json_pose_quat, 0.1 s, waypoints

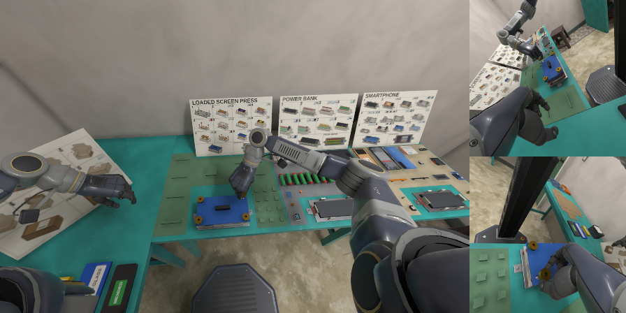R 404 -65 97, 0 1 -100, -76 65 0, 12, tips 15 28 124, 15 65 125, 6 45 62, -10 43 56, -22 42 51. L 365 343 169, 0 0 -100, -17 99 0, 21, tips 15 -21 125, 15 -72 125, 6 -43 74, -10 -40 66, -21 -39 60. Base. Camera 111 -4 667, 65 -6 -76, -8 -100 0
{"right": {"position": [0.404, -0.065, 0.097], "rotation": [0.000, -0.419, 0.908, 0.003], "gripper": 0.012, "thumb": [0.015, 0.028, 0.124], "index": [0.015, 0.065, 0.125], "middle": [0.006, 0.045, 0.062], "ring": [-0.010, 0.043, 0.056], "little": [-0.022, 0.042, 0.051]}, "left": {"position": [0.365, 0.343, 0.169], "rotation": [0.000, 0.086, -0.996, 0.002], "gripper": 0.021, "thumb": [0.015, -0.021, 0.125], "index": [0.015, -0.072, 0.125], "middle": [0.006, -0.043, 0.074], "ring": [-0.010, -0.040, 0.066], "little": [-0.021, -0.039, 0.060]}, "base": [0.000, 0.000, 0.000]}

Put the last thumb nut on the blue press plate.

{"right": {"position": [0.404, -0.064, 0.088], "rotation": [0.000, -0.421, 0.907, 0.002], "gripper": 0.000, "thumb": [0.016, 0.038, 0.121], "index": [0.017, 0.056, 0.122], "middle": [0.007, 0.045, 0.063]}, "left": {"position": [0.365, 0.342, 0.169], "gripper": 0.022, "thumb": [0.015, -0.021, 0.124], "index": [0.015, -0.073, 0.125], "middle": [0.006, -0.044, 0.073], "little": [-0.021, -0.039, 0.059]}}
